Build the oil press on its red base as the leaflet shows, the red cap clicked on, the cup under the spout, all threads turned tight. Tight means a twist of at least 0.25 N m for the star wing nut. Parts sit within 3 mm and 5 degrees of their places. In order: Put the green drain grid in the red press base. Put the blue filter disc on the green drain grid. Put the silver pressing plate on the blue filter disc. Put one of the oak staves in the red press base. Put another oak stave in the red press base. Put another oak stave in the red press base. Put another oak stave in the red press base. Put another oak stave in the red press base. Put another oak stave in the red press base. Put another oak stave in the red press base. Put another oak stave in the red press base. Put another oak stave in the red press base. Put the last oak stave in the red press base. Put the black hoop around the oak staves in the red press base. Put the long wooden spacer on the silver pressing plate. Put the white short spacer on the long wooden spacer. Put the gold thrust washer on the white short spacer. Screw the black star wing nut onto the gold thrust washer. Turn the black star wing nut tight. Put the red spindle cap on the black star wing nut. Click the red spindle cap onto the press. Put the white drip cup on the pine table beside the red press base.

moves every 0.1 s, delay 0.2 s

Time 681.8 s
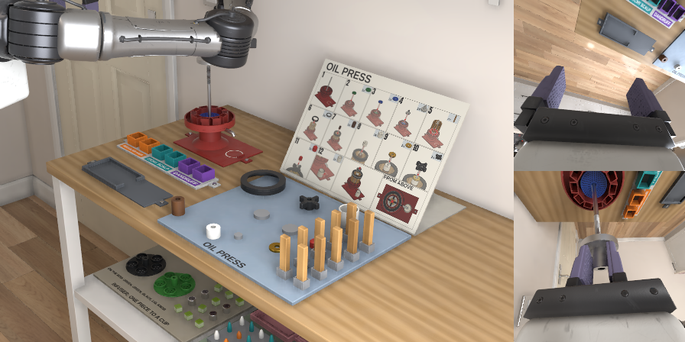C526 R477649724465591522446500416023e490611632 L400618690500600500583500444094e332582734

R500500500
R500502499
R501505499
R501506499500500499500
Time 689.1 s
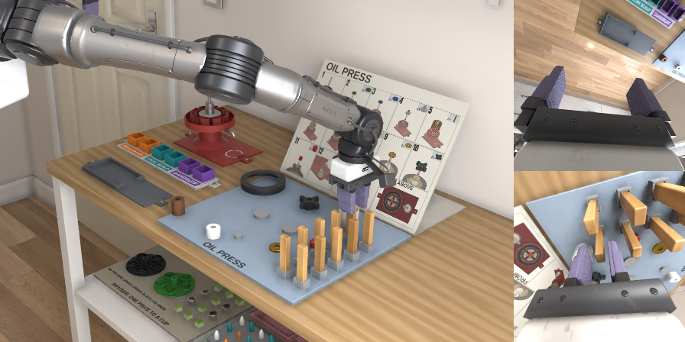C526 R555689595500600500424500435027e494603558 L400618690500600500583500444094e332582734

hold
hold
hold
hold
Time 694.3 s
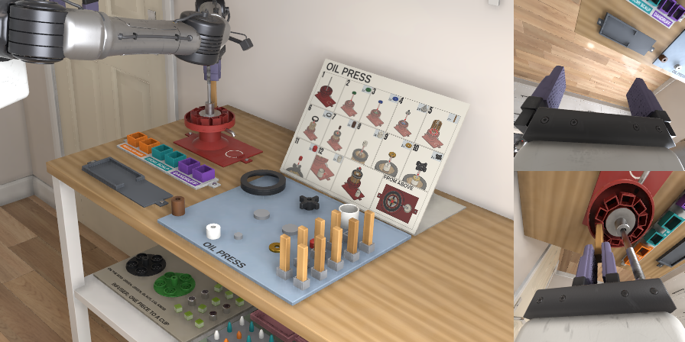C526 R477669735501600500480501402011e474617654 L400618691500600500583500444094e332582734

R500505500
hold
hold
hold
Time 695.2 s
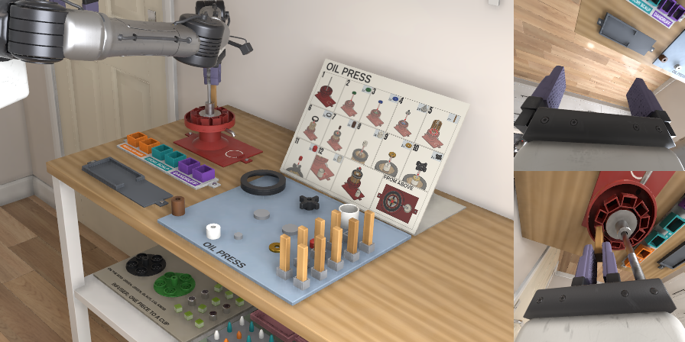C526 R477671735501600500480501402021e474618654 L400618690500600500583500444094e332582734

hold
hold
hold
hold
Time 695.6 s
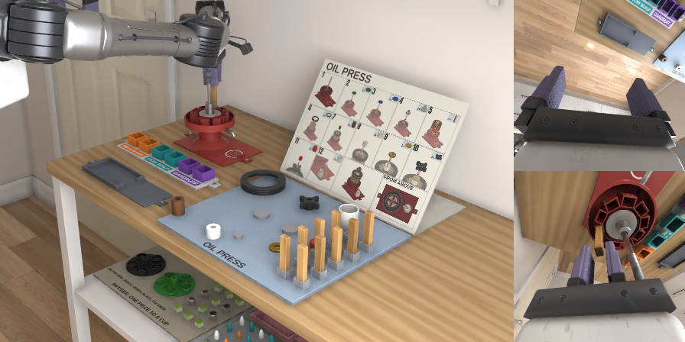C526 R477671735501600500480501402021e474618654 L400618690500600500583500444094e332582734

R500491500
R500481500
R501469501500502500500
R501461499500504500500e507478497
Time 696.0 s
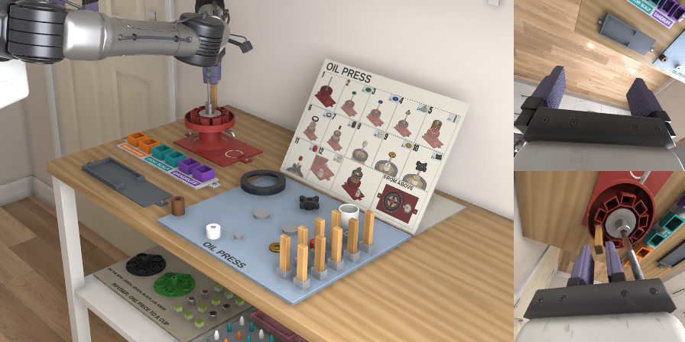C526 R477667735501600500480501402021e475617653 L400618690500600500583500444094e332582734

R503454493500505500500e511477493
R508454484500506500506e516480485
R514468470500506501500e523489473
R519485459500506501500e528495461
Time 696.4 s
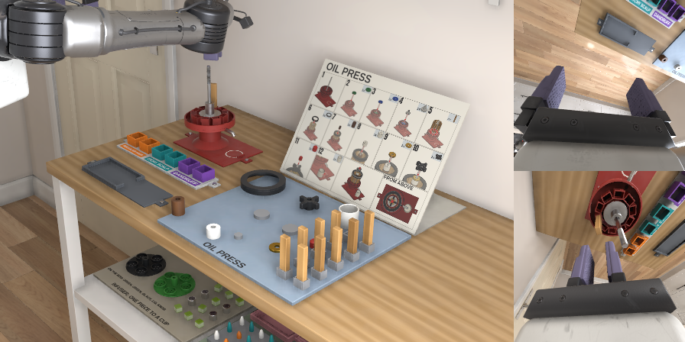C526 R478649732502600501473501404021e479608650 L400618691500600500583500444094e332582734

R522502452499506500500e528502453
R522510451499506500500e524508453
R522513452500505501500e521507452
R522513453500505501500
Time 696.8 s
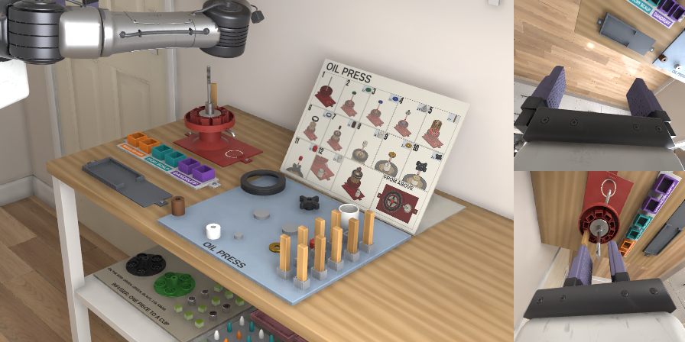C526 R487647713501600500464501407027e491608631 L400618690500600500583500444094e332582734

R523513452500505500500
R522513452499505500500
R522513452499505500500
R522513452500505501500
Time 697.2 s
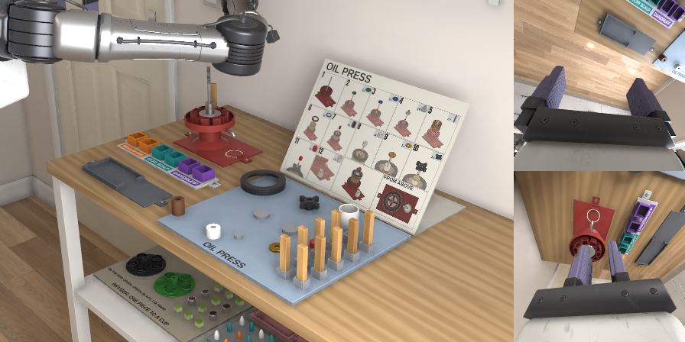C526 R497652692501600501457501410027e498610610 L400618690500600500583500444094e332582734

R522512452500505501500
R522512452500505500500
R522512453500504500500
R523513453500505500500
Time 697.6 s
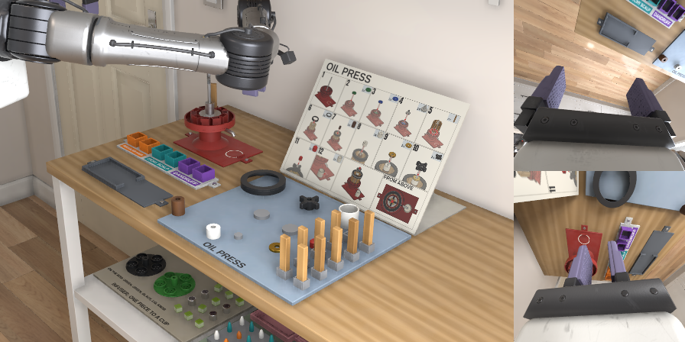C526 R507658671501600501451501413027e500609589 L400618690500600500583500444094e332582734

R523513452499505500500
R522513452499505500500
R522512452500505500500
R522512452500505500500
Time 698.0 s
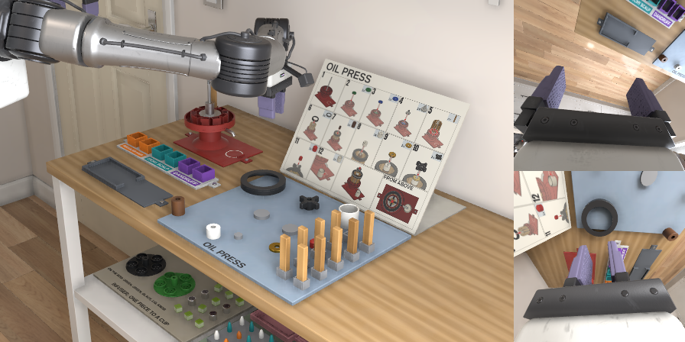C526 R517663650501600500444500417027e498606571 L400618690500600500583500444094e332582734

R522513452500505500500
R522513453500505500500
R522512453500505500500
R522512453500505500500
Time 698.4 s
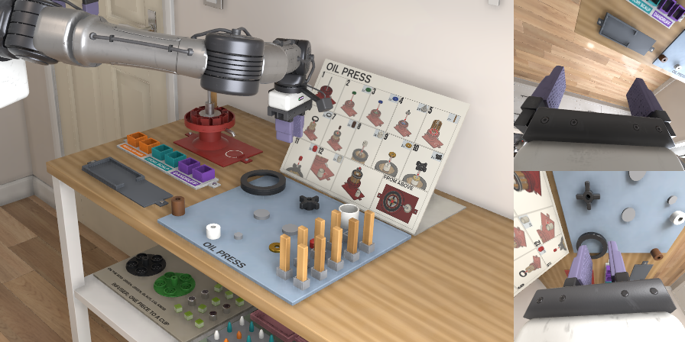C526 R526669629501600500438501421027e494600558 L400618690500600500583500444094e332582734

R522512452500505500500
R522513452500504500500
R522513452500505500500
R522512453500505500500e495496489
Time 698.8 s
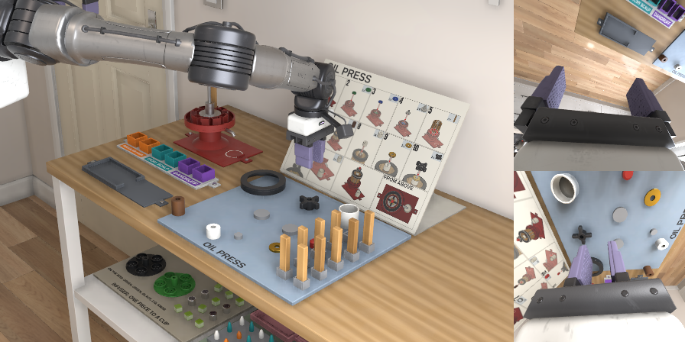C526 R536674609500600500433500426027e490595549 L400618690500600500583500444094e332582734

R520512457499504500500e496499492
R517513464499504500500
R511514476500503500500
R506513488500502500500
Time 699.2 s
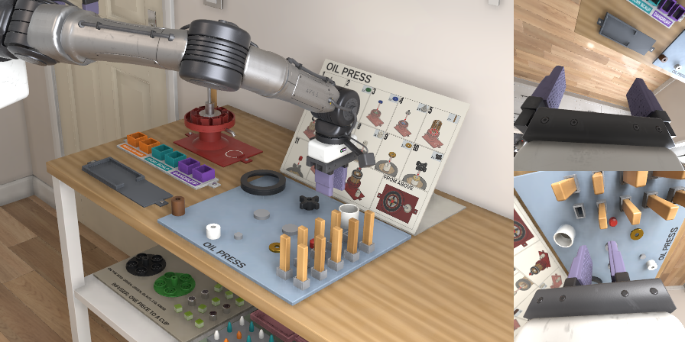C526 R544680590500600500428500431027e488594546 L400617690500600500583500444094e332582734

R502508496
hold
hold
hold
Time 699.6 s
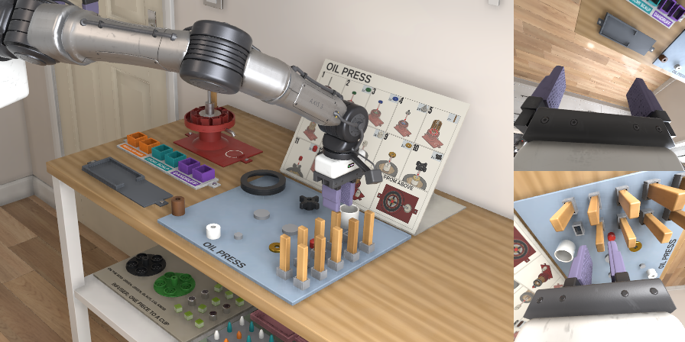C526 R546683587500600500427500432027e489595547 L400618691500600500583500444094e332582734

R500506500500501500500
R499512500500502500500
R499514501500503500500
R499511501
R499507500500501500500
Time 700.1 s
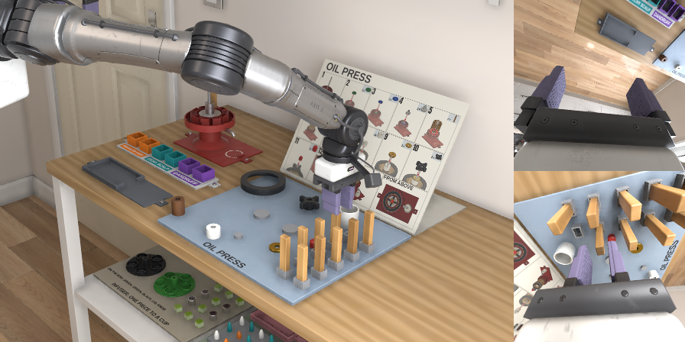C526 R546687587500600500425500434027e490596548 L400618691500600500583500444094e332582734

hold
hold
R501500500500500500473
hold
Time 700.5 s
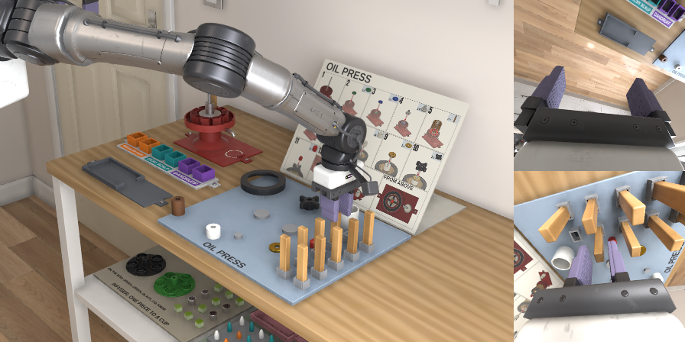C526 R546689587500600500424500435027e490597549 L400618690500600500583500444094e332582734

hold
hold
hold
hold
hold
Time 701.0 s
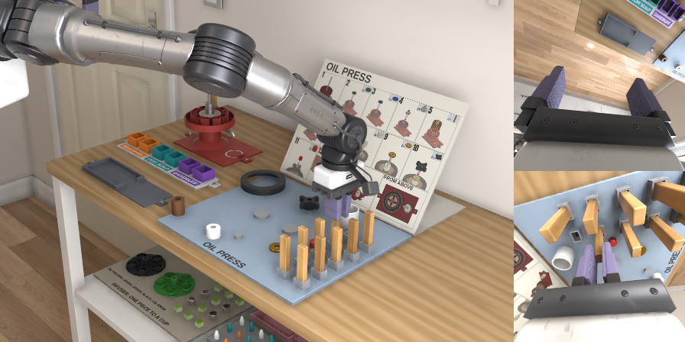C526 R546689587500600500424500435011e490597549 L400618690500600500583500444094e332582734

hold
R500492500
R499482501
R497472506500496500500
R493466514500493500500
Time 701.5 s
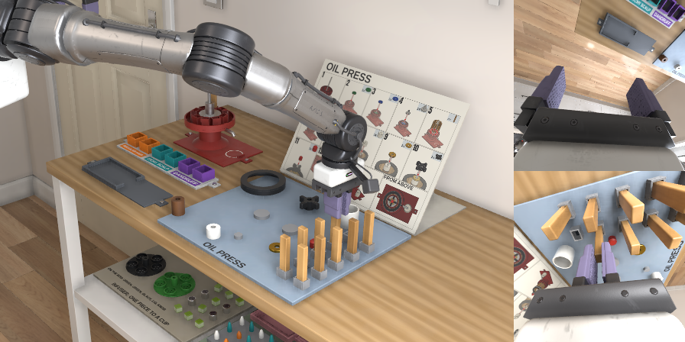C526 R546686587500600500424500435011e489595547 L400618691500600500583500444094e332582734

R487469527500491500500
R481477539500490500500
R477482545500490501500
R477483546500490501500
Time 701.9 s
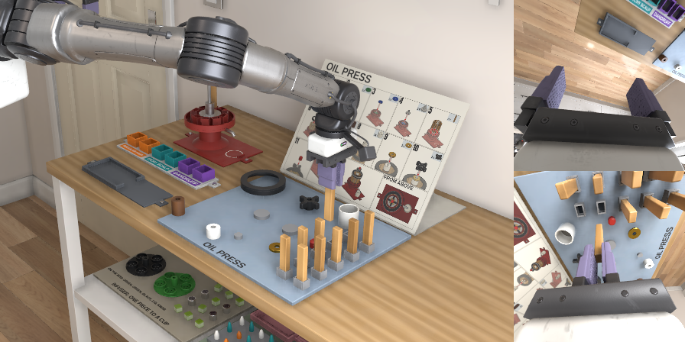C526 R540673598500600500433500426011e488592545 L400618690500600500583500444094e332582734

R477483545500490500500
R477484545500490500500
R477484546501490500500
R477483546501490500500
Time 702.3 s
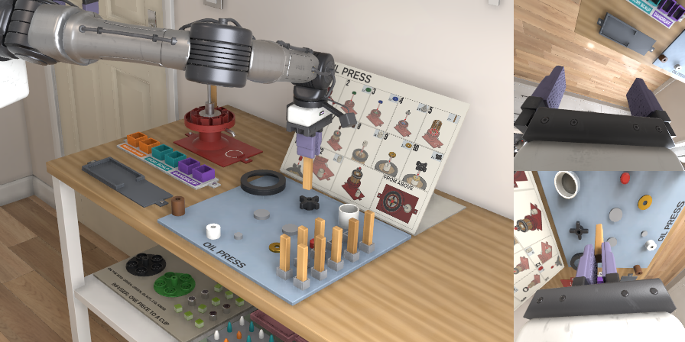C526 R530665617500600499445500416011e491595550 L400618690500600500583500444094e332582734

R477483545500490501500
R477483545500490501500
R478483545500490500500
R478483545500490500500e510510533
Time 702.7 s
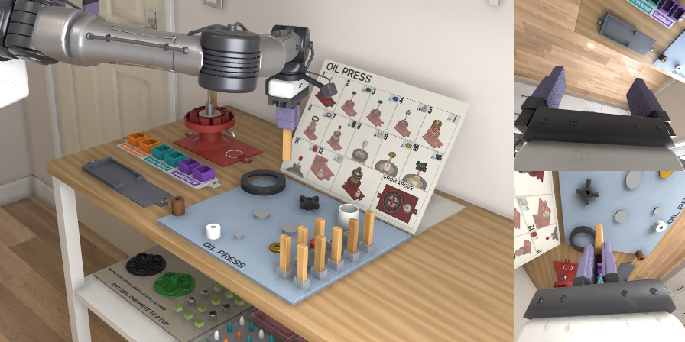C526 R520658637500600500458500409011e495600560 L400618690500600500583500444094e332582734

R477483545500490500500e509508536
R477483545500490500500
R477484545500490500500
R478484546500490500500
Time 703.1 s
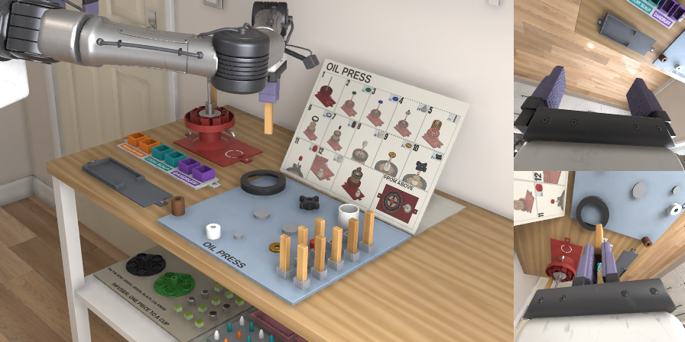C526 R510650657500600500473500404011e499605576 L400618690500600500583500444094e332582734

R478483546500490500500
R477483545500490500500
R477483545501490500500
R477483545501490500500e496495546
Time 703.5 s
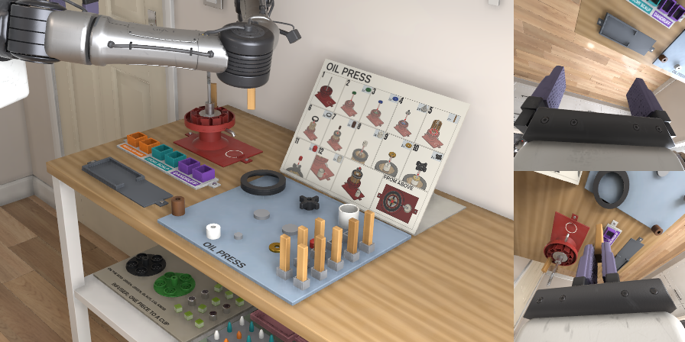C526 R500643677500600500488500401011e500607596 L400618691500600500583500444094e332582734

R477484545500490500500e493494548
R477485545500490500500
R477487546500491500500
R477489547500491500500
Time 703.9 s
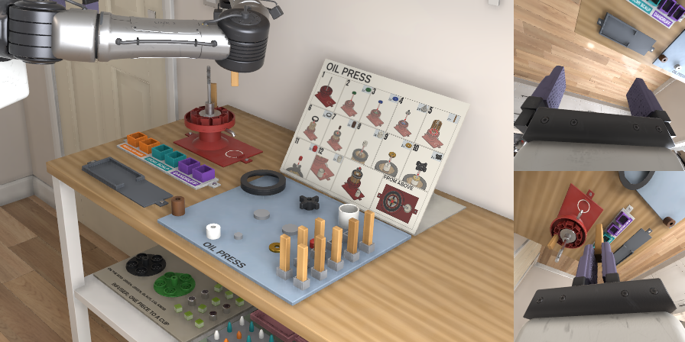C526 R490636696500600500503500400011e497606617 L400617691500600500583500444094e332582734

R476492547500490500500
R476495547501489500500
R476500547501489500500
R477506545500489500500
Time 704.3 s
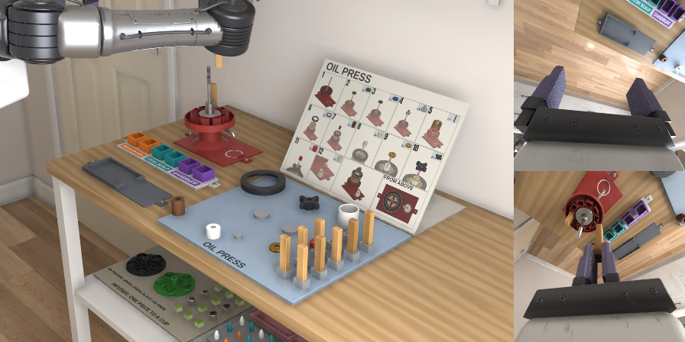C526 R480632717500600500518500402011e488604638 L400618691500600500583501444094e332582734

R481521537500488500500e476501534
R486536527501488499500
R493547514501490499500
R498552505500492500500
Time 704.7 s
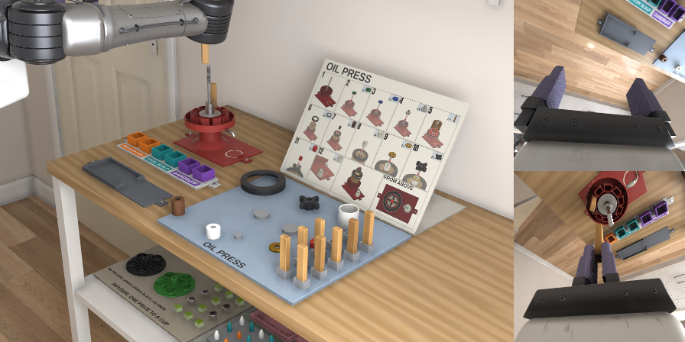C526 R471640733500600499535500406011e478605653 L400618691500600500583501444094e332582734

R501550500
R500543499
R500531500
R500521500
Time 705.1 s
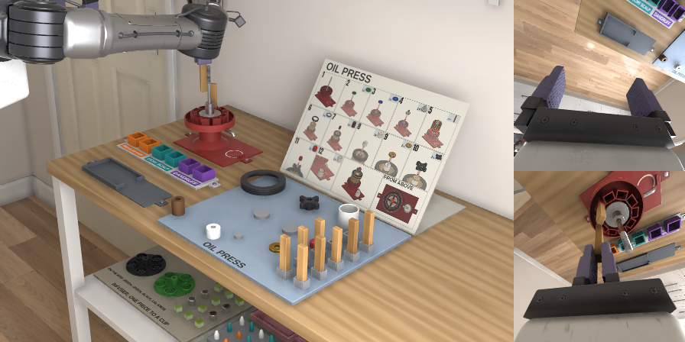C526 R471661734500600499541499409011e475615653 L400618690500600500583500444094e332582734

R500510500
hold
hold
hold
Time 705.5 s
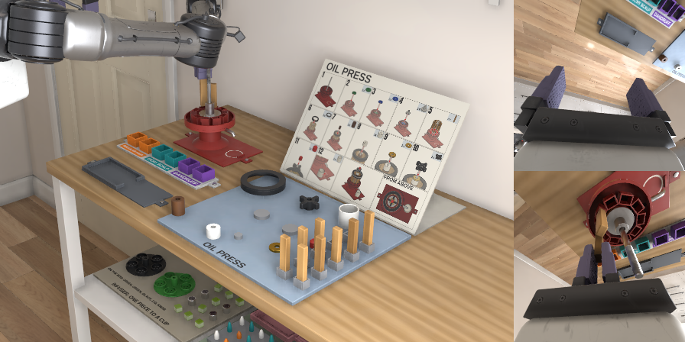C526 R471667735500600499541500409011e474618653 L400618690500600500583500444094e332582734

hold
R500501500501499500500
R500503500
R500504499
R500505499
R500505500
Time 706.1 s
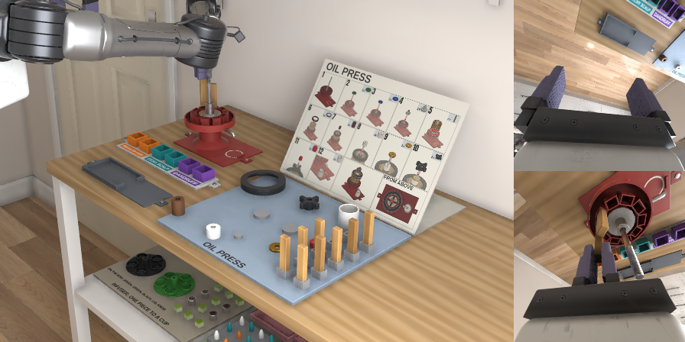C526 R471668735500600500542500409011e475619653 L400618690500600500583500444094e332582734

R500505500
R500505500
R500505500
R500504500
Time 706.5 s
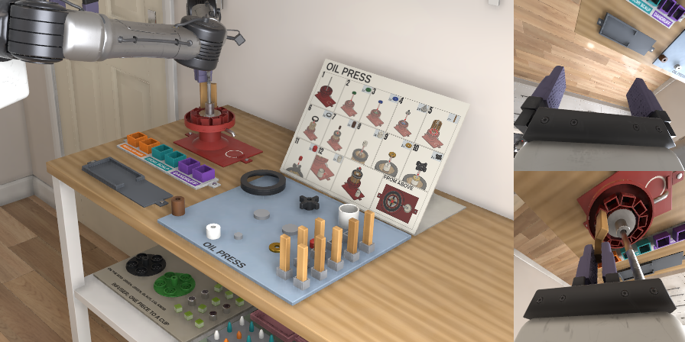C526 R471670734500600500542500409011e474620653 L400618691500600500583500444094e332582734

hold
hold
hold
R500500500500500500510
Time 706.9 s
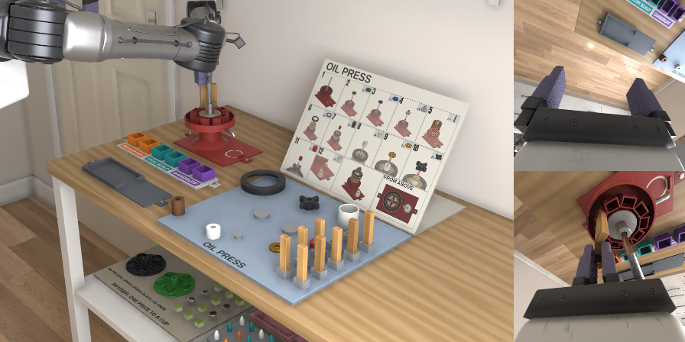C526 R471671734500600500542500409011e474621653 L400618690500600500583500444094e332582734

hold
hold
hold
hold
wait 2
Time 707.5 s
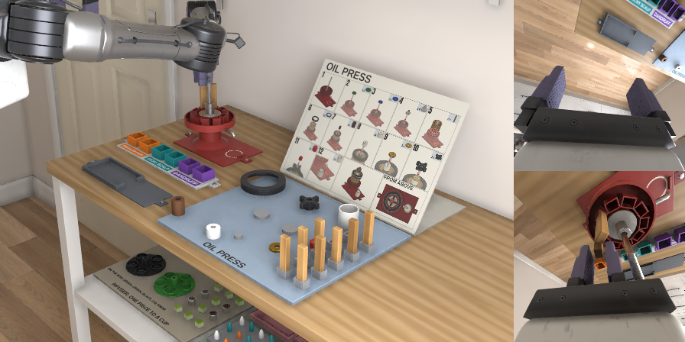C526 R471671734500600500542500409021e474621653 L400618690500600500583500444094e332582734

hold
hold
R500491500
R500480500500498500500e504487500
